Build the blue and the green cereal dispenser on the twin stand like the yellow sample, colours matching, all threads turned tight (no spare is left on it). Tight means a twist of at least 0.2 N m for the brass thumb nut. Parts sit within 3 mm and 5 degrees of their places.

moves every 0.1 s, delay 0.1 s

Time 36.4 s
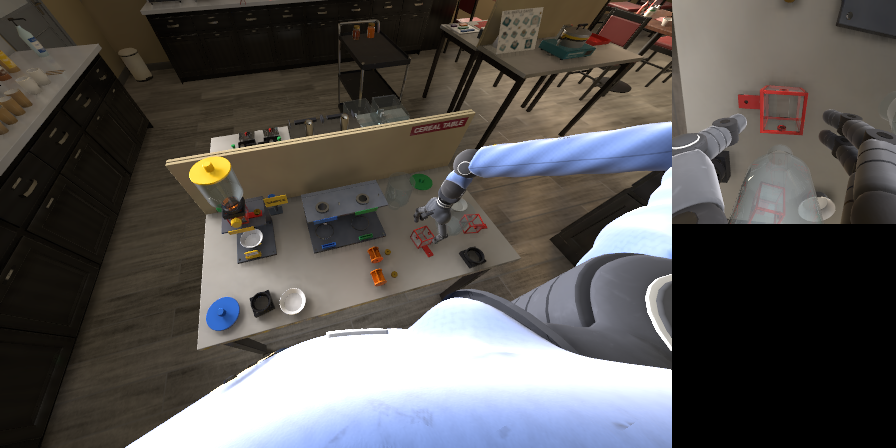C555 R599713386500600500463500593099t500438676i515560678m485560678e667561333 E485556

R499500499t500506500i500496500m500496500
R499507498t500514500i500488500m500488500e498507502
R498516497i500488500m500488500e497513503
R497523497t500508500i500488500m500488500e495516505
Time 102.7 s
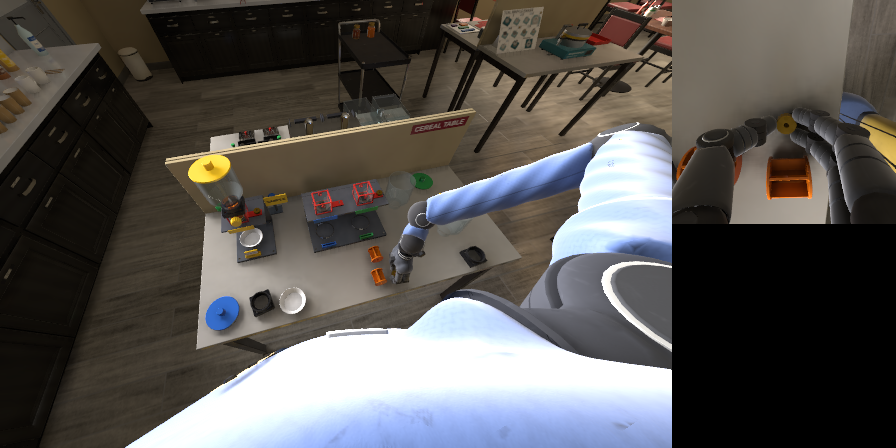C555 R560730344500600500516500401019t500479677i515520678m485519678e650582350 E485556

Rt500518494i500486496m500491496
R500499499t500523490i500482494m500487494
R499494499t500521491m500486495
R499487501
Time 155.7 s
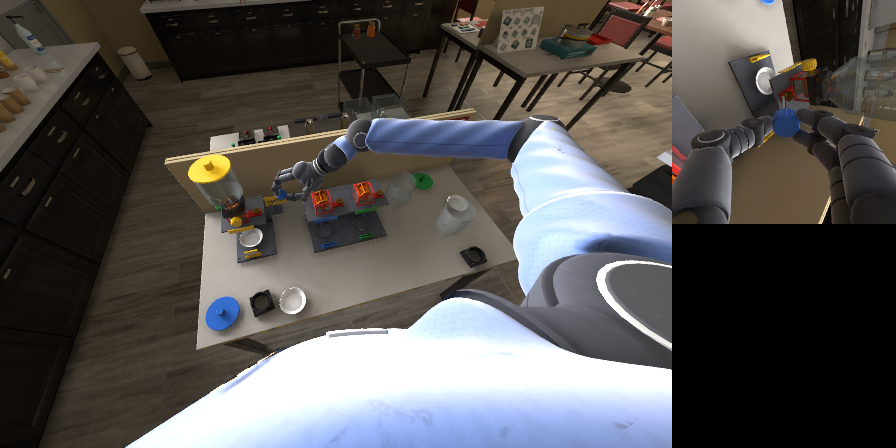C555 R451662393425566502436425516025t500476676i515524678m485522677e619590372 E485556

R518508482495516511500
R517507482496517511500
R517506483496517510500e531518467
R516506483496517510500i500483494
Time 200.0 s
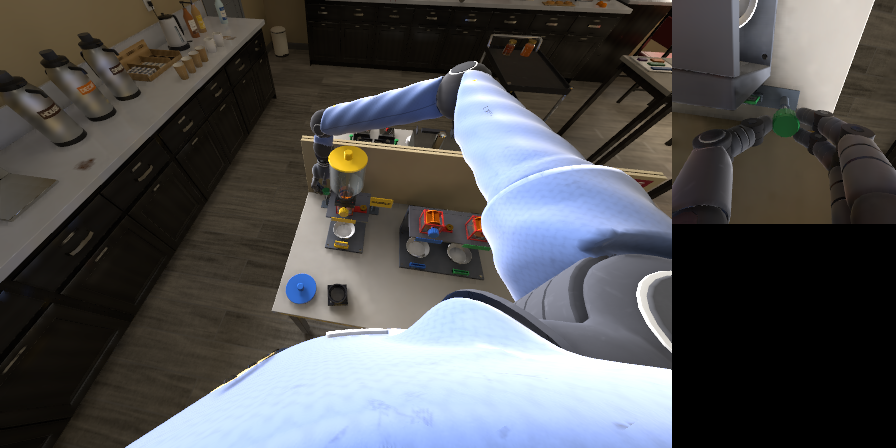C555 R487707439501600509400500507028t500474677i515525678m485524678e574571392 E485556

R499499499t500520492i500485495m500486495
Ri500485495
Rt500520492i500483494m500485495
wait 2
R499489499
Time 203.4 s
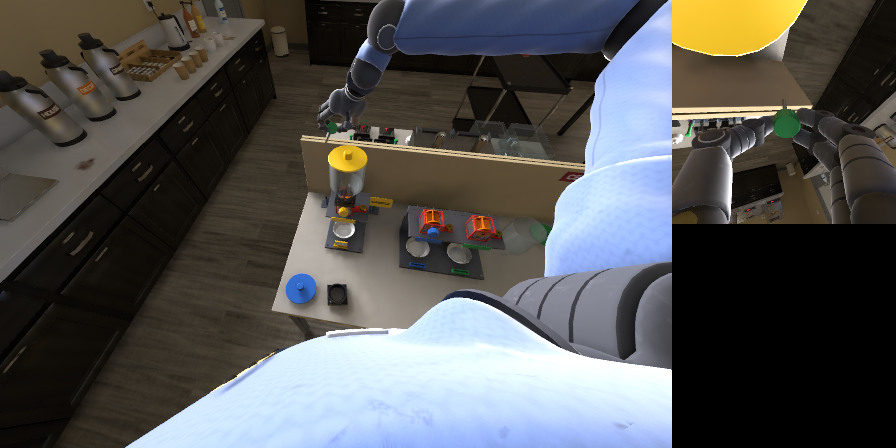C555 R498619435467582546406465495025t500477676i515525678m485523677e627532371 E485556

R522478489514500514500
R525483488515500515500
R527488486514500515500
R529495485514500515500
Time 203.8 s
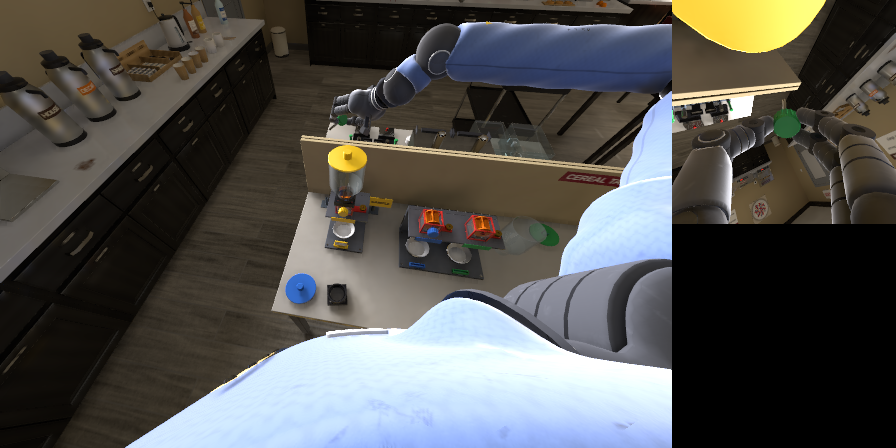C555 R507611431452563561415449486025t500477676i515525678m485523677e650542354 E485556

R530501485514501515500
R530506485514502515500
R528509485513502514500
R527513484512502513500
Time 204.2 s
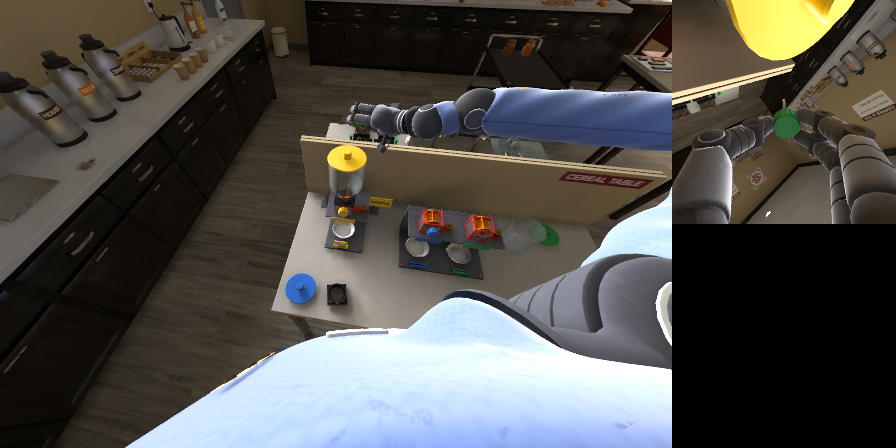C555 R519611426444540573426436478025t500477676i515525678m485523677e669555331 E485556

R527515484512503513500
R527517483512504513500
R528520482512505513500e506515486
R529522480512506512500e501516495
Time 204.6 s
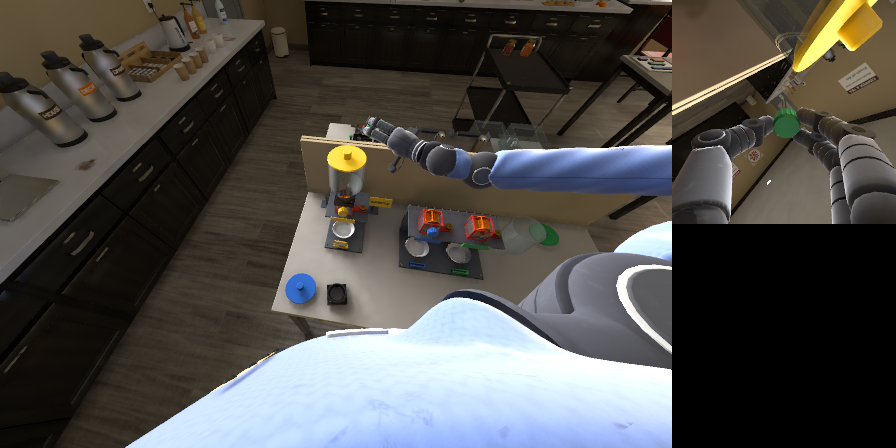C555 R530616420443518580437428471025t500477676i515525678m485523677e677562317 E485556

R531525476511508511500e496520503
R533528471511510510500e492528508
R534530467510512508500e490532511
R532530465508514505500
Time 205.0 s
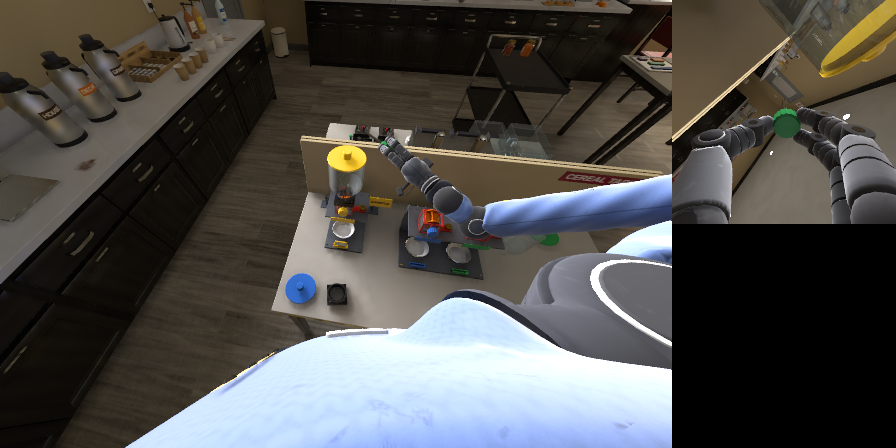C555 R545626409451498587444424467025t500477676i515525678m485523677e677570316 E485556

R523522472506512503500
R512513483503508501500
R505507490502505500500
R503505491501504500500
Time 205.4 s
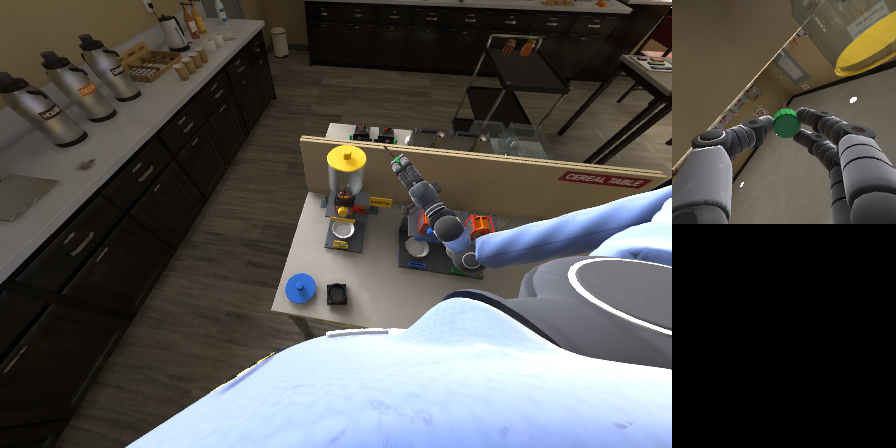C555 R554634400464492593442424471025t500477676i515525678m485523677e673581319 E485556

R504505491501503499500
R504504492501503499500
R504504492501503500500
R504504492501503500500e499510496
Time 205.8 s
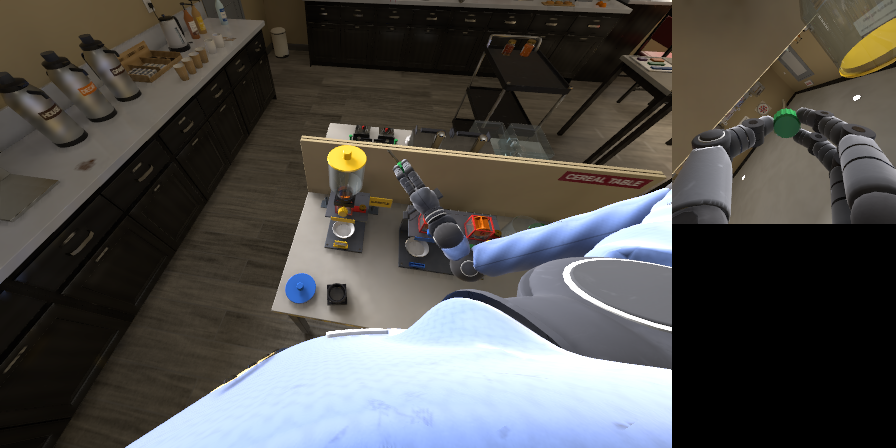C555 R556636397467491594440425472025t500477676i515525678m485523677e672584320 E485556

R504504491501503499500e502511490
R504503491501503499500e503513486
R505503491501503499500e503513485
R505504491501504499500e505514483
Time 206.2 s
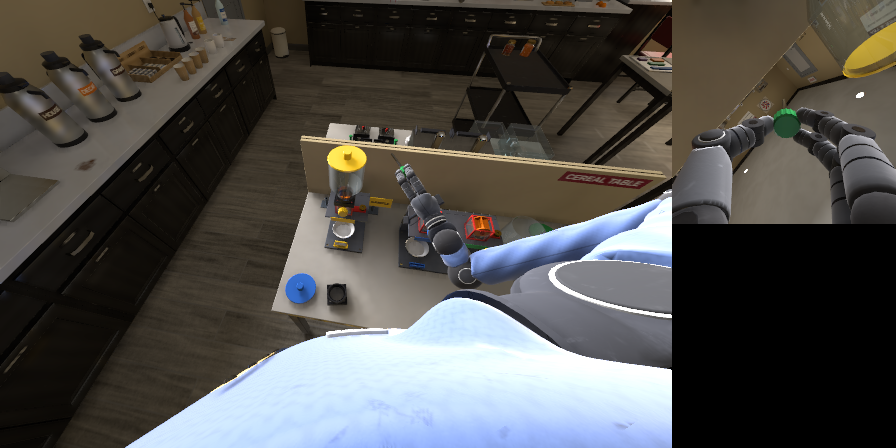C555 R559639394471491595438426474025t500477676i515525678m485523677e672589317 E485556

R505504491501504499500e506513482
R505504491500503498500e505510482
R505503491500503498500e505510481
R505503490501504498500e505512481
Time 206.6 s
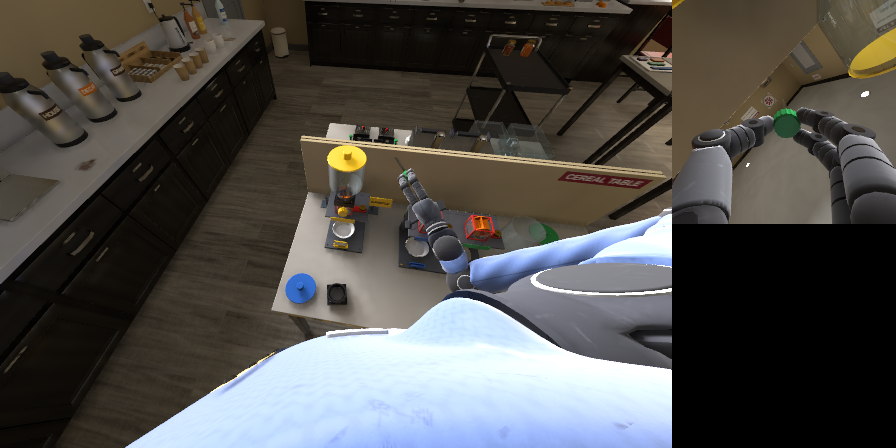C555 R562641391476491597435427477025t500477676i515525678m485523677e674596308 E485556

R505504490501504498500e504512482
R505504491500503498500t500519493i500482494e503510482
R505504491500503498500e503510481
R505503490501503498500e502511481
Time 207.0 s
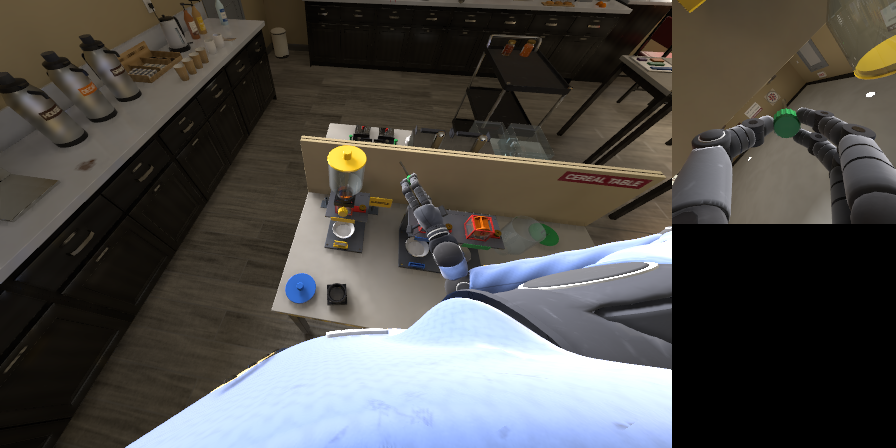C555 R564643388480492598432429480025t500477676i515525678m485523677e675601302 E485556

R505503490501504498500e502512481
R506504489500504497500e502512478
R507505487500505496500e504512475
R508506486500505496500e502513474
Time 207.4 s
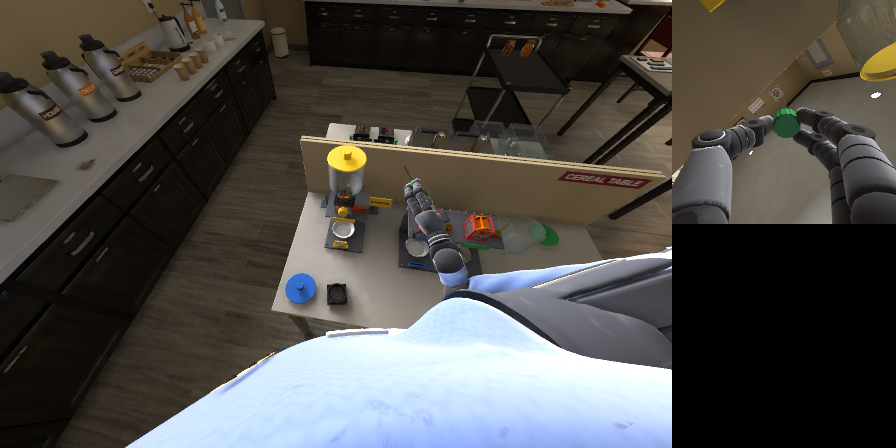C555 R567645384485492599429432484025t500477676i515524678m485523677e675607294 E485556

R508506486500505496500e501513473
R508506486500505496500e500513473
R509505486500506495500e500513472
R511507483500506494500e499514468
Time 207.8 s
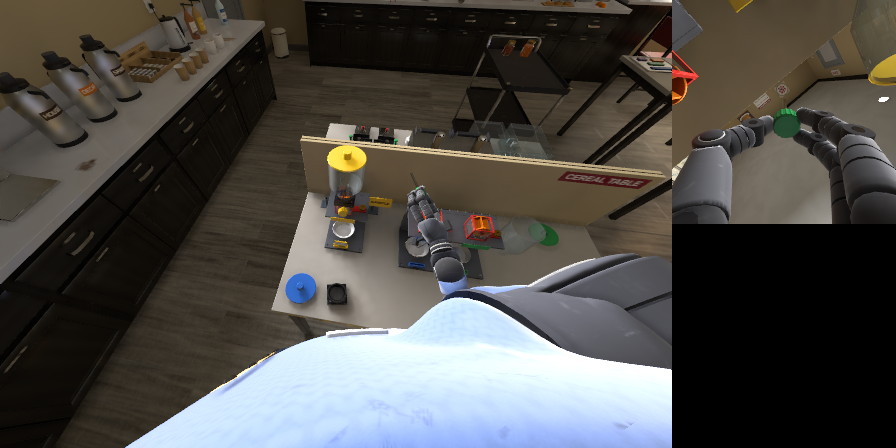C555 R571648379492493599424436489025t500477676i515524678m485523677e675613283 E485556

R513509480500507493500e499515462
R514510478500508492500e497517459
R516510477501508491500e496515457
R519512474500509489500e495514451
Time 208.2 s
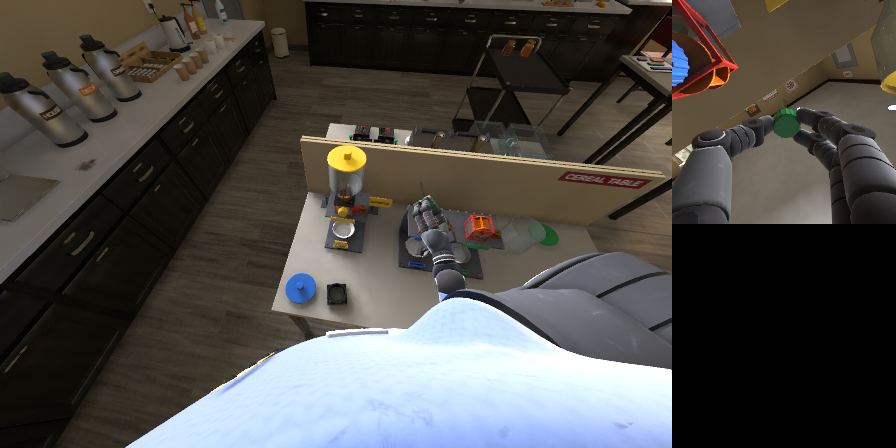C555 R577653371501494600416445498025t500477676i515524678m485523677e674621267 E485556

R521513471500509487500e494512447
R524515466500510486500e493509443
R528517463500510485500e492505441
R530518461500508487500e495495443
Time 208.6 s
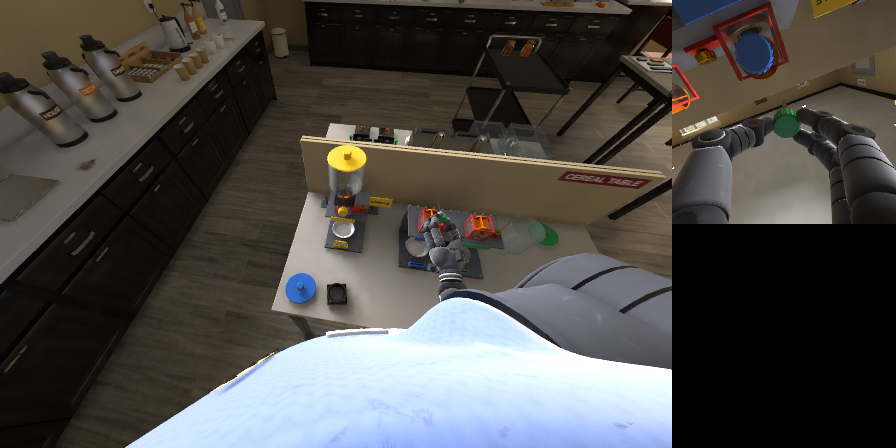C555 R588659358513493599408462509025t500477676i515524678m485523677e671626245 E485556

R533519460500506490500e498487449
R534518461501504494500e503479457
R533518464e504476464
R528515470e501478463
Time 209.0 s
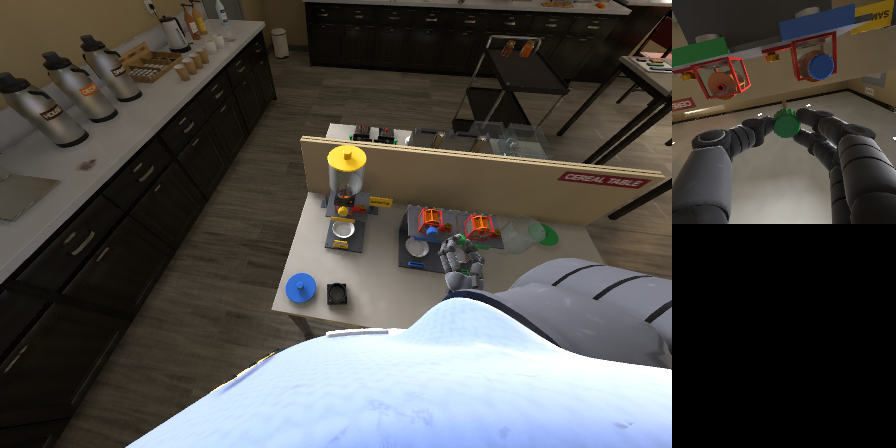C555 R604668340518491598405475516025t500477676i515524678m485523677e671619220 E485556

R523513476e495484458
R520511480e492487458
R519509483e492487463
R520509484e490487463
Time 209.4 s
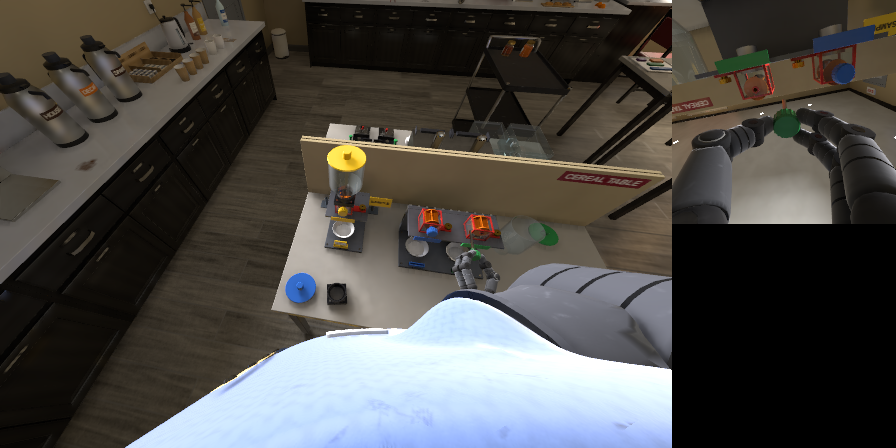C555 R614673331519491598405474516025t500477676i515524678m485523677e667613204 E485556

R521510485e485489458
R523511489e483491459
R525511495e487493471
R521508503499500500500e496495490
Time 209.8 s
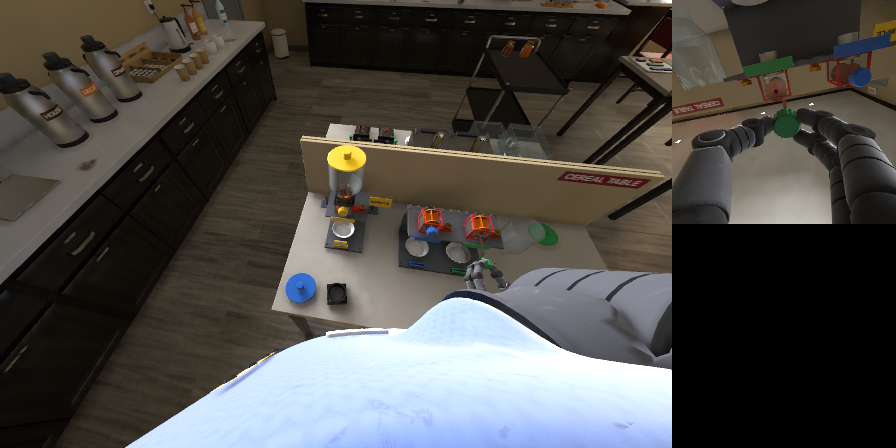C555 R623677327519490598405474516025t500477676i515524678m485523677e662610191 E485556

R513504511
R505502511
R501500505
hold
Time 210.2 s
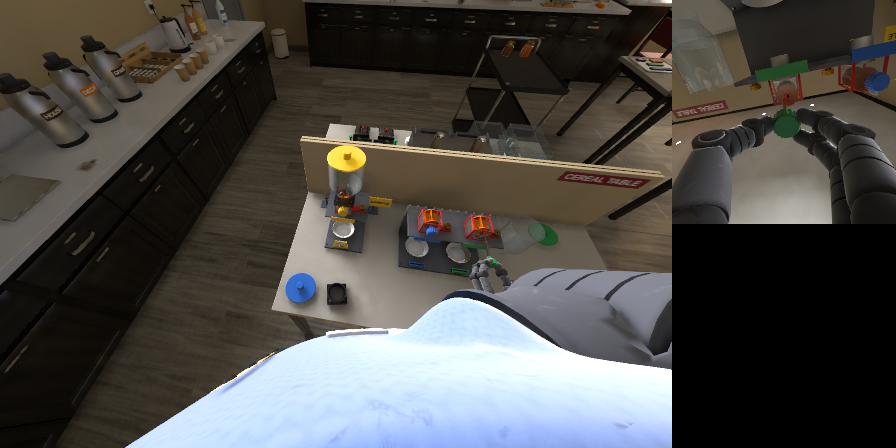C555 R628680330519491598405474516025t500477676i515524678m485523677e661609189 E485556

R498498500
hold
hold
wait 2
R498499501
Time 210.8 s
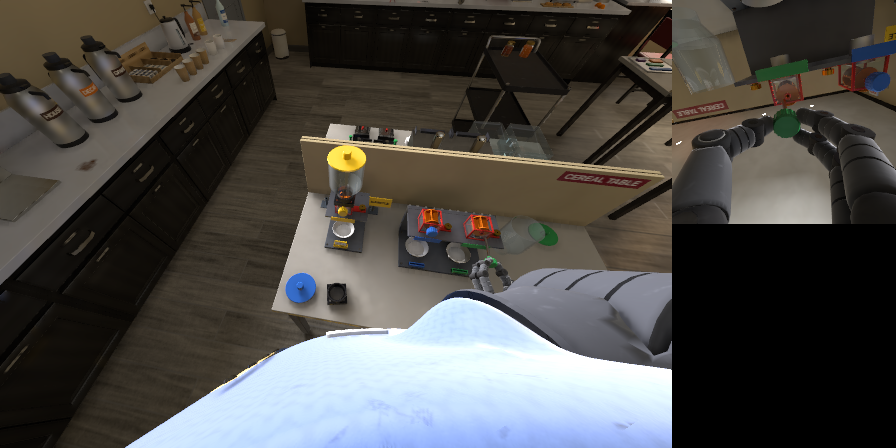C555 R628680330519491598405474516025t500477676i515524678m485523677e661609189 E485556

R498500502
hold
hold
R498499506500499500500
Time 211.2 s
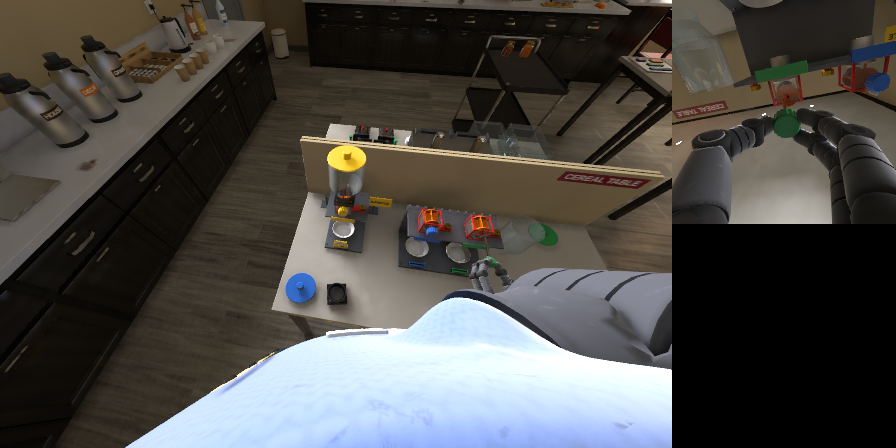C555 R628680330519491598405474516025t500477676i515524678m485523677e661610189 E485556

R497500510500498500500
R497500511500498500500
R498500510
R499499508
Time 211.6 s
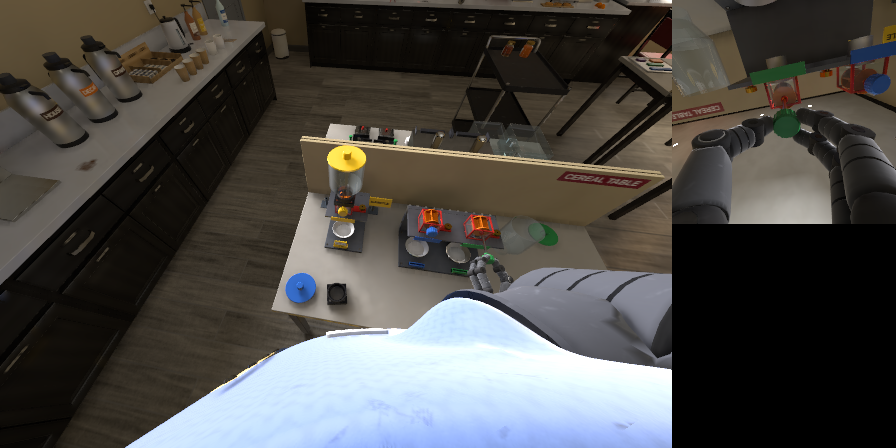C555 R627680333517491598404474514025t500477676i515524678m485523677e662610191 E485556

R500499507
R500499506
R500499506
R500499504
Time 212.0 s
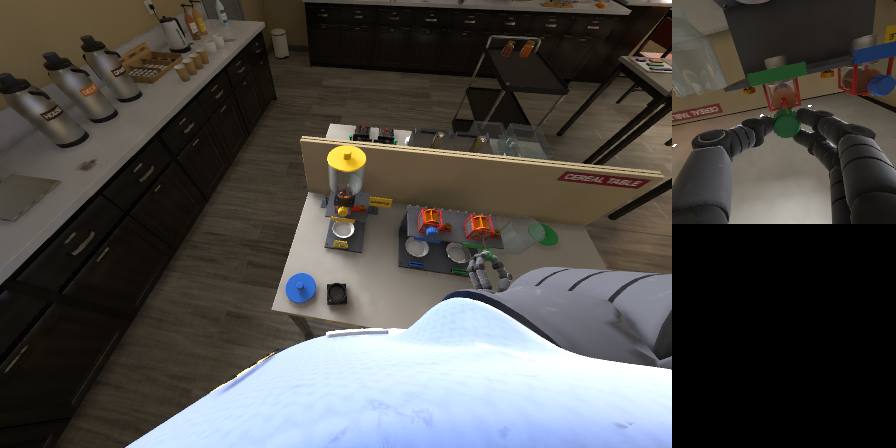C555 R627680336517491598404474514025t500477676i515524678m485523677e663611193 E485556

hold
hold
R500499509
R502499518
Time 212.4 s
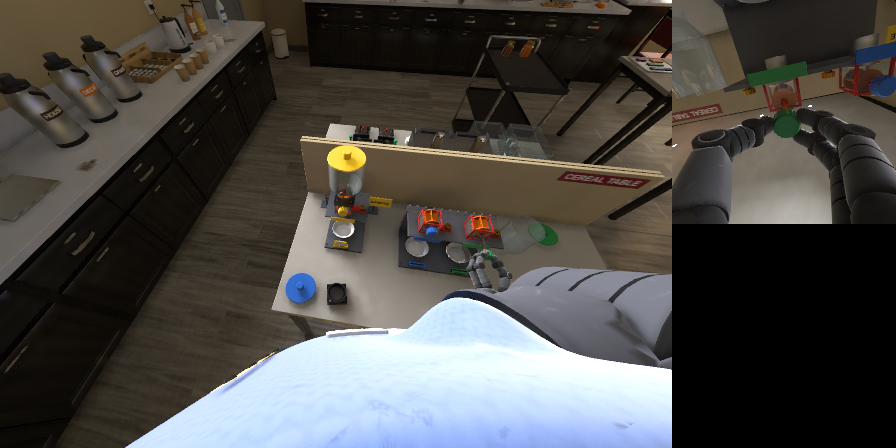C555 R628680337517491598404474514025t500477676i515524678m485523677e663611194 E485556

R503499523
R503499524
R502499523e508504519
R502498521e507503517
